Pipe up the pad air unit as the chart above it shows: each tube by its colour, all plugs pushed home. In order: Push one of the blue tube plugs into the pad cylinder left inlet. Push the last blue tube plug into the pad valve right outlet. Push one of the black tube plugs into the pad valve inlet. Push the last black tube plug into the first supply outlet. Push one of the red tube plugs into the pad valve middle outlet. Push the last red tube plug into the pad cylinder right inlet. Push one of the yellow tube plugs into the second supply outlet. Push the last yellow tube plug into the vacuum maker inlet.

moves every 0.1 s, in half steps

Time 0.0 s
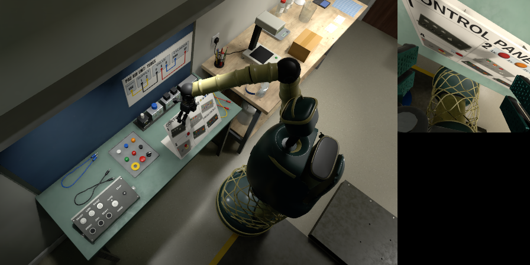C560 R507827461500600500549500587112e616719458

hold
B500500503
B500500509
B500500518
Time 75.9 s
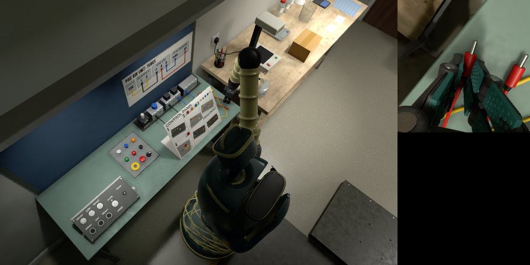C560 R583897544495600502471500404012e579733486

R490472505
R481448512
R468420522
R455394530
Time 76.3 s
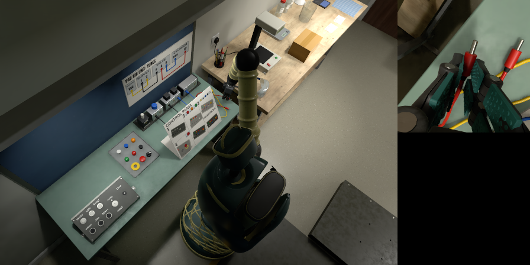C560 R579887547495600502471500404012e574728478

R446380535
R445374537e457474428
R451372533e466476432
R460370528499500497500e473478434
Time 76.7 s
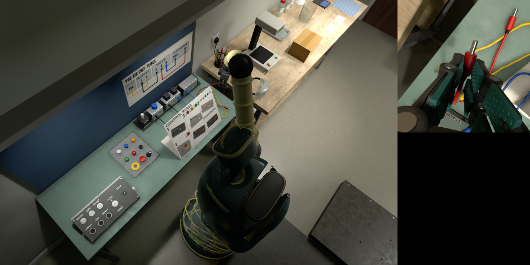C560 R568860554495600502470500404012e563723462

R472370517e483480438
R486370508
R498372499499498497500e487484437
R507374494e460494442
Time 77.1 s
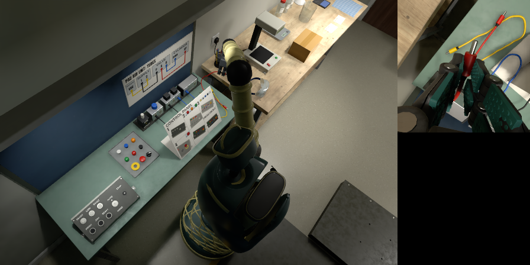C560 R564832557497600502471501404012e560718448

R507374494499500497500e437506446
R505372493499500497500e455504455
R503372497497496497500
R504372506497488497500e485502484
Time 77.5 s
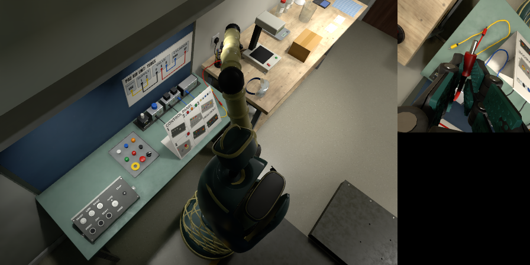C560 R565804555499600501472501404012e552718438

R499372519498476495500e489504500
R486374531498464493500e515498516
R477388543498450493500e535494532
R471410553500438494500
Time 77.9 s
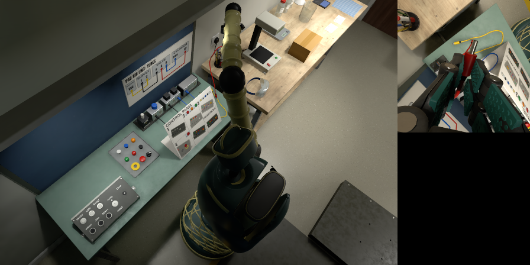C560 R562777561503600500497501400012e554718440

R454436560501426492500
R434462563504416491500
R421480558505408491500
R413492550507406494500
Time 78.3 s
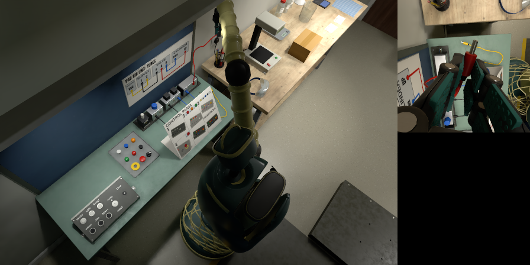C560 R549767574509599505555500416012e560719451

R407496538506406496500
R404500524508406496500
R402502510509404499500
R406502495509404499500
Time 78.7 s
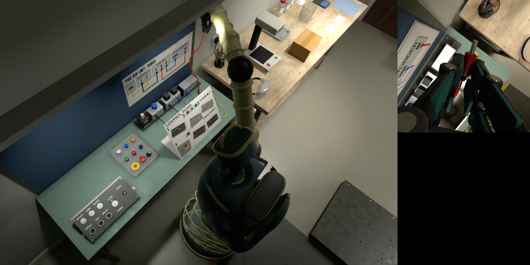C560 R529767580505599515596500471012e563720456

R417504482508406501500
R428512471507410503500
R439528458505416504500
R451550449501426503500
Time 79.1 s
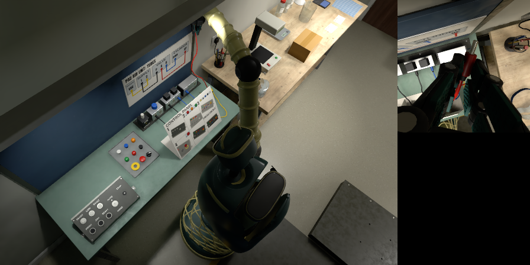C560 R513770574493598519594500535012e573717455

R463580445500440500500
R470612444500454500500
R478632440497468501500
R483638436496480499500
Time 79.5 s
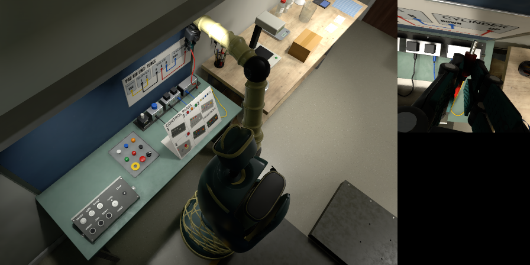C560 R506792562487598515575500566012e581716454

R487638433495490496500
R486638429493496495500
R487636427492500493500
R488634425490500492500
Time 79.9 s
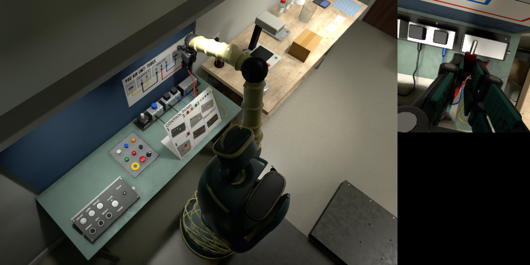C560 R503822547490599510572500569012e576716453

R486634422490498492500
R486634424490496492500
R486636429492494493500
R487636437492494493500
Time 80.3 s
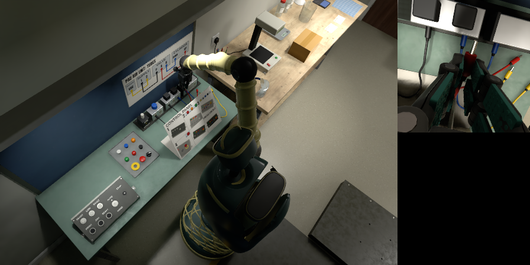C560 R500852530496600504570500571012e565720456

R488634446494494493500
R489626455495494496500
R489606466496494499500
R489578477498496499500
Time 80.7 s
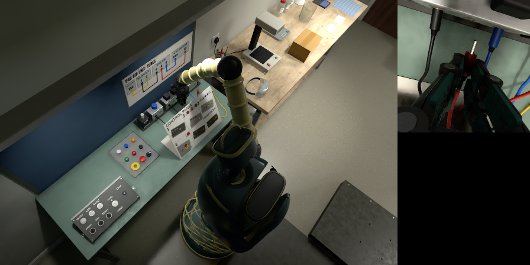C560 R498879521500600500567500574012e551728465

R492552488500498500500
R493532495
R496516499
R500506500
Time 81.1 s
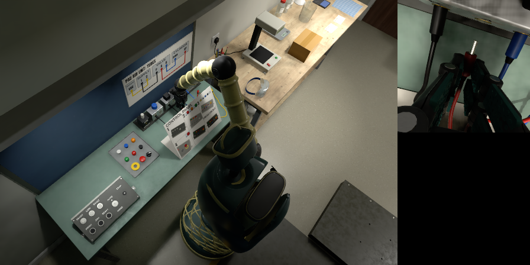C560 R496887519500600500566500575012e546732468

hold
hold
hold
hold
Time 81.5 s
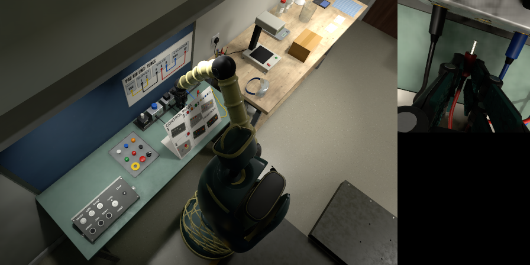C560 R497887519500600500566500575012e546732468

hold
hold
hold
hold
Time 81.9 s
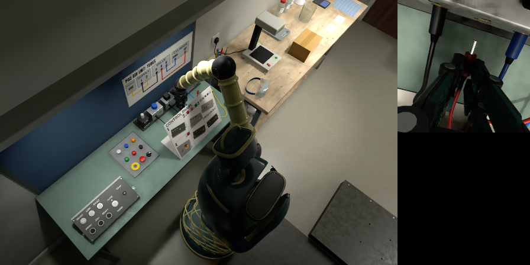C560 R497887519500600500566500575012e546732468

R497498501
R494498504499500497500
R493498506497500497500
R493500506497500497500
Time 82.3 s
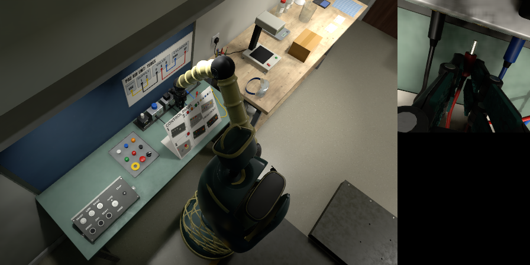C560 R495887520501600498566500575012e546732469

R496500505
R494498504499500497500
R492498505
R491500507
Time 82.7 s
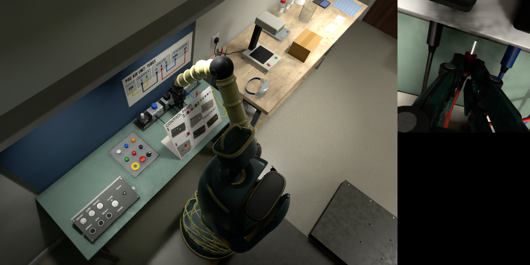C560 R494887521503600497566500575012e544733470

R493500506
R493500506
R491500507
R490500509
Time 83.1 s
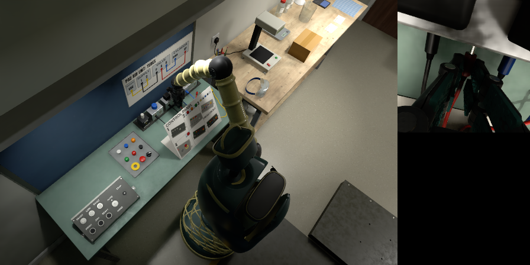C560 R493887523503600497566500575012e543735471

R491498507
R488498510
R484498513
R497502501500500500500
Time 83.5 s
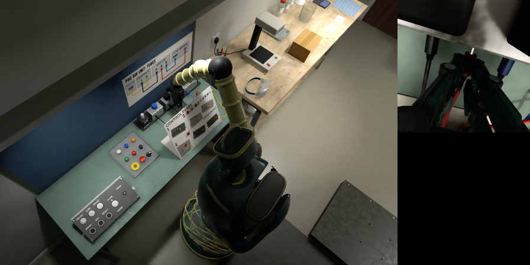C560 R493887523505600496566500575012e542735471

R500500500503500503500
R497500501
R497498501
hold
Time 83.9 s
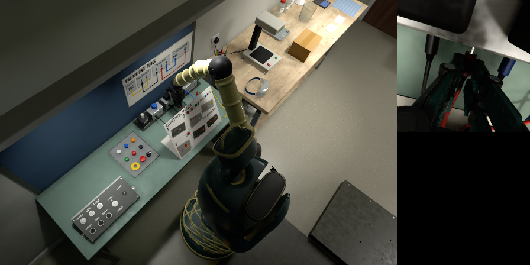C560 R493887523503600497566500575012e543735471

hold
R498498499
R500498500
hold
R500498500502500501500
hold
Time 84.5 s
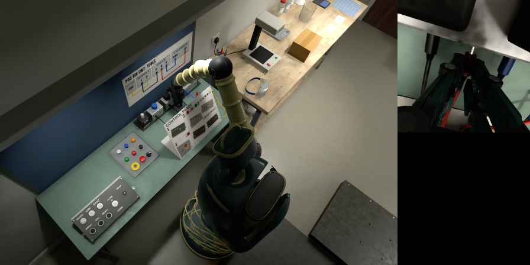C560 R493887523503600497566500575012e543735471

hold
R501498496
R505498493
R507500492
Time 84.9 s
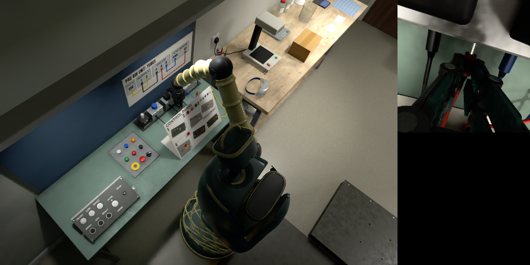C560 R493887522503600498566500575012e543734470

R507500494
R500500500501498503500
R494500504
R492500505
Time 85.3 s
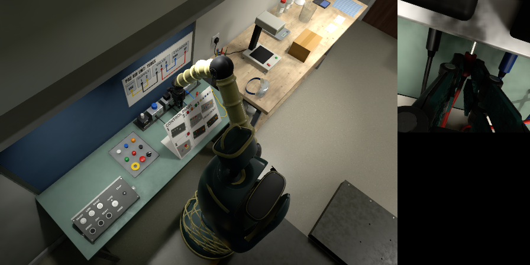C560 R493887523502600498566500575012e544734470

R492500505
R491498507
R491498507
R490500509
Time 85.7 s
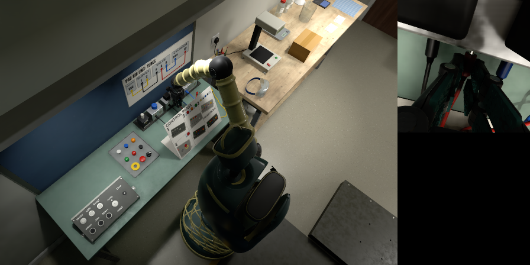C560 R492887524502600498566500575012e543735471

R491500507
R490500509
R490500509
R488500510
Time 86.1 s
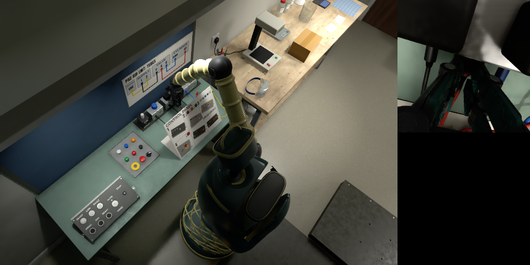C560 R490887525502600498566500575012e543735472

R485500511
R484502513
R484500513
R497500501500500500500
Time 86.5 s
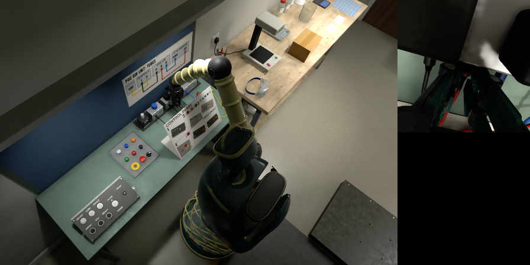C560 R490887526503600497566500575012e542736472

R500502500502500501500
hold
R497500501
hold
hold
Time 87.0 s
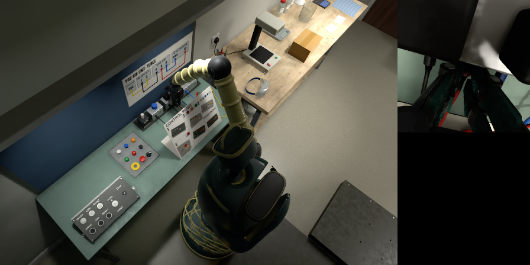C560 R490887526502600498566500575012e542736472

R498500499
R501500498
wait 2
R501500498500500500514
R501500498500500500508
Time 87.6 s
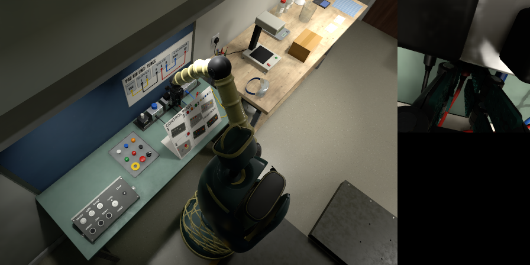C560 R490887526502600498566500575015e542736471

hold
hold
hold
hold
R500500500500500500479
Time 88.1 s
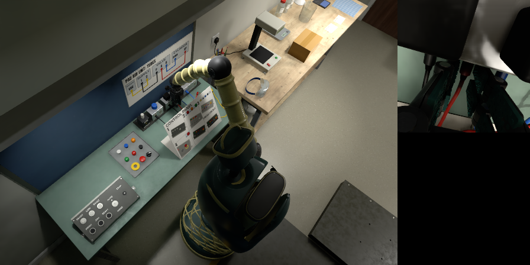C560 R490887525502600498566500575017e542736471

hold
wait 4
R497500501
R497500503
R493500506
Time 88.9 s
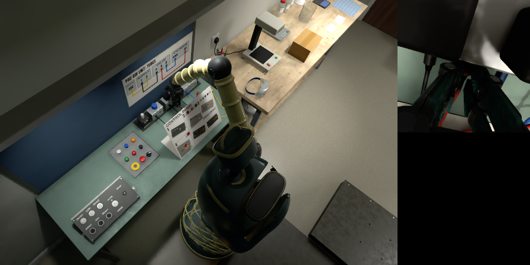C560 R490887525502600498566500575012e542736472

R490500509
R488500510
R484500513
R499502502
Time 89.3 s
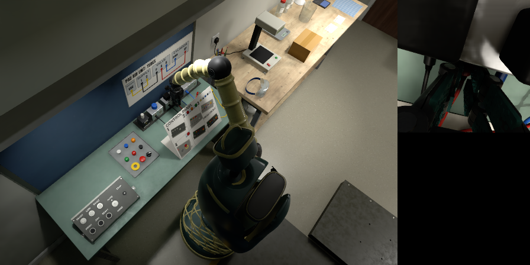C560 R490887526503600497566500575012e541736472

hold
hold
R497500501
hold
hold
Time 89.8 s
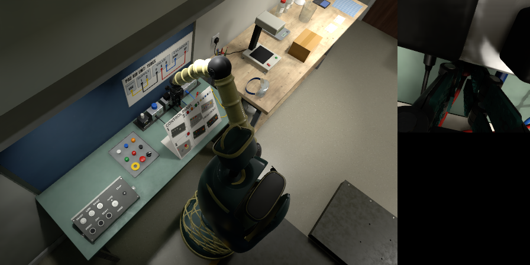C560 R490887525502600498566500575012e542736472

hold
hold
R498500499
hold
hold
R500500500500500500530
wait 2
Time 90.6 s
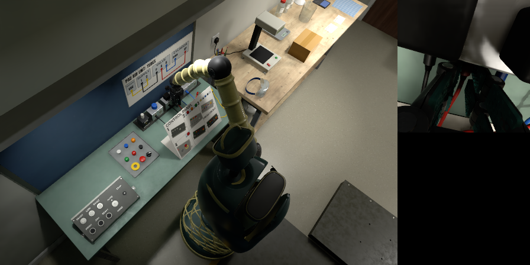C560 R490887526502600498566500575024e542736471

hold
hold
hold
R500496500
R501490498
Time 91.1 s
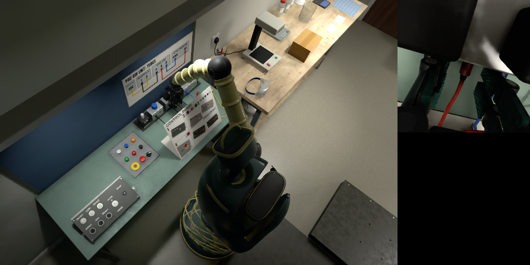C560 R490887526502600498566500575043e542736471

R505480498
R513466499500502500500
R528458506500512500500
R543456516501524503500
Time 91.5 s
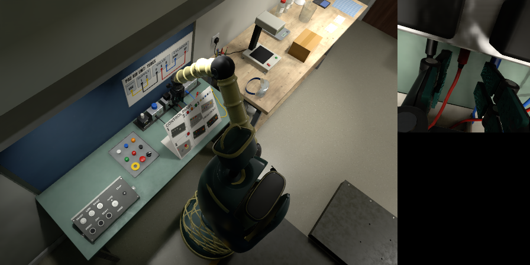C560 R492881526502600498567500574043e546732468

R554464527501536503500
R561476536500550500500
R562490545500560500500
R559498548500564500500
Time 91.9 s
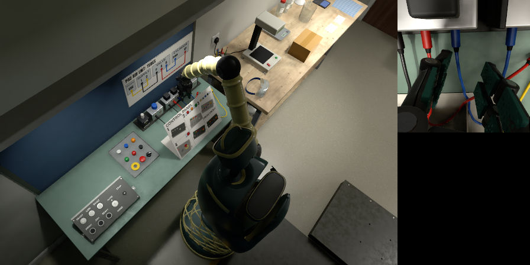C560 R505875533500600499589501545043e551728466

R557502547501566498500
R555504548501566498500
R549510546503566499500
R548514544503566499500
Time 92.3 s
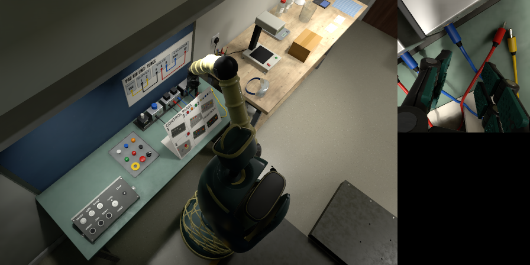C560 R517876544499600499600500497043e547730467

R543518540503560499500
R535520532500552500500
R525516524500542500500
R517512517503526499500
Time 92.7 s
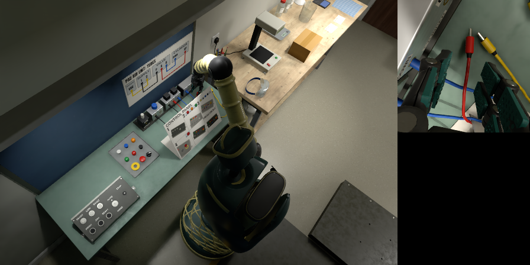C560 R525880551499600499591500458043e542734470

R508506507503514499500
hold
hold
hold
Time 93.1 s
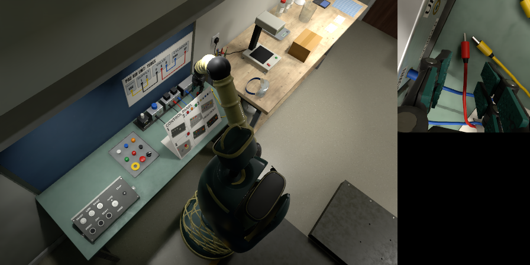C560 R526881552500600500588500452043e541735470

R500500500492492504481
R501502503482484508500
R506506507467474515500
R506512507455466517500
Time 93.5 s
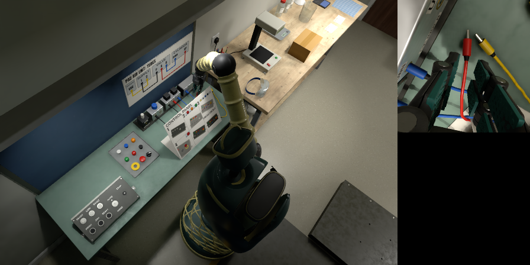C560 R526881553495599487593500462024e550737480

R506522507456466515500
R504532506462472511500
R501538503476482506500
R502540501490492503500
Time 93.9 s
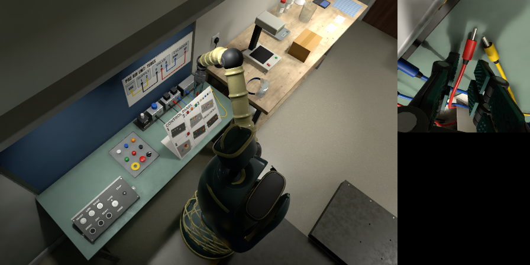C560 R527888554493591460598500482024e561748499

R501528498497498501500
R498514499
R498506499
hold
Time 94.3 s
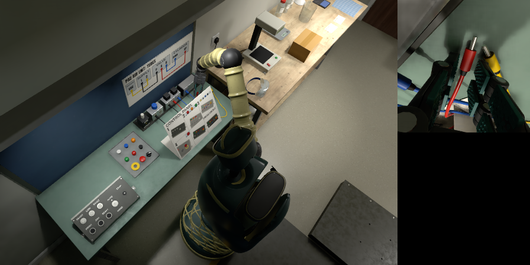C560 R527892554493591459598500483024e561751502

R501500498
hold
hold
R501502498
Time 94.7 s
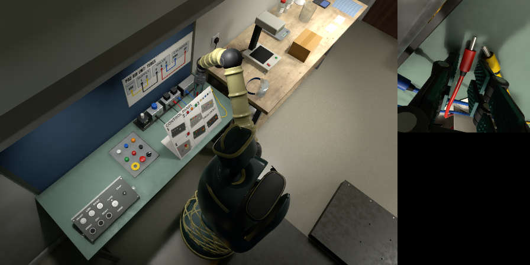C560 R528892554492591459598500483024e561751502

R499504497
hold
hold
hold
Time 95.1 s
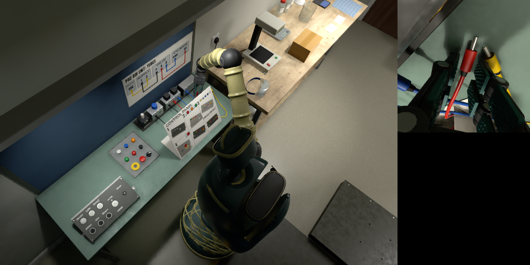C560 R527893554493591459598500483023e560751502

hold
R502502501500500500477
hold
hold
hold
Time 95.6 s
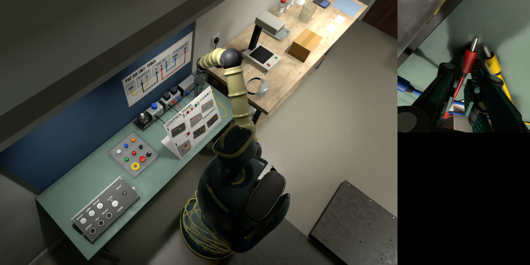C560 R528893554493591459598500483013e560751502

hold
hold
R501498498500498500500
R502492501500496500500
R506482502503490499500
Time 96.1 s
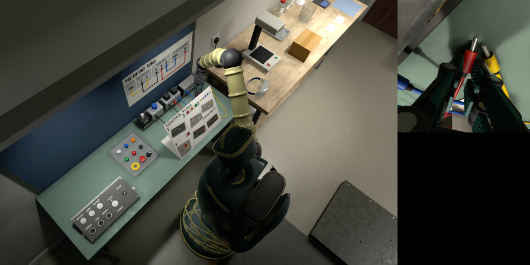C560 R528892554493591459599500484013e561751502

R511470506504478500500
R512464507511466500500
R512468509522454500500
R510476508529444502500
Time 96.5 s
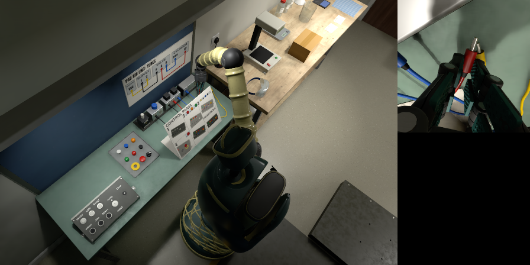C560 R531886556503595469599501513013e561746497

R508484507536438507500
R507490509537438510500
R508492512534438513500
R512498513527442514500
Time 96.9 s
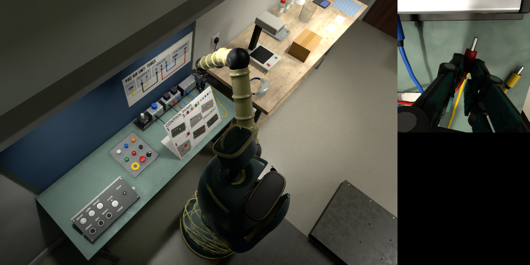C560 R532884558503600495583500556013e566738489

R517506517517450513500
R517512517510464508500
R510512512505478504500
R504508506502488501500
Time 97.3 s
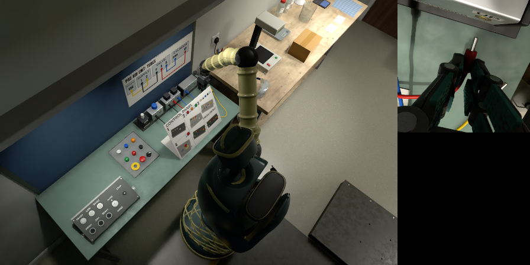C560 R535886562498600501567500574013e577737492

hold
hold
hold
R500500500
R497498503
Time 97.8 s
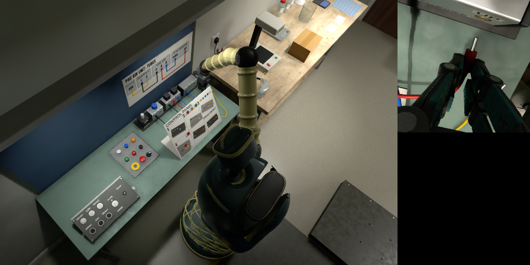C560 R535886562498600501566500575013e577738493

R494498504
R494500504499500497500
R494500504
R493498506
